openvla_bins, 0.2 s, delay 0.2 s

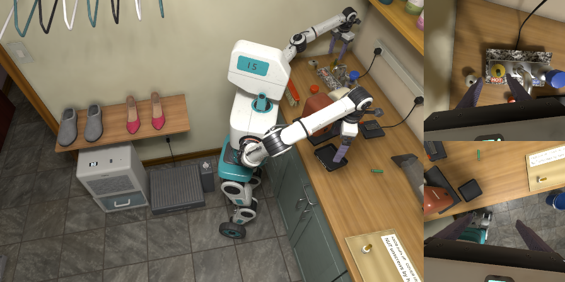R 494 16 1162, 5 60 80, -23 79 -57, 128. L 752 -528 1787, 4 60 80, 51 67 -53, 69. Base. Camera 1310, -5 -60 -80

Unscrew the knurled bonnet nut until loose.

128 128 128 128 128 128 255 128 132 133 128 128 128 137 128 128 128
